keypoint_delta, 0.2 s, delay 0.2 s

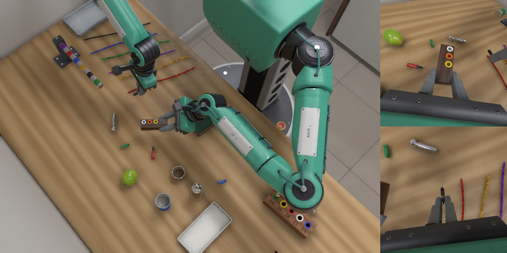R -184 1179 646, -18 98 -11, -52 0 86, 7. L -101 1176 515, -77 64 -2, -4 -1 100, 31. Camera 2051, -1 92 39, 100 1 0

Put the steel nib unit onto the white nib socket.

R500498500496501506504501494 L500499499502499470499499532
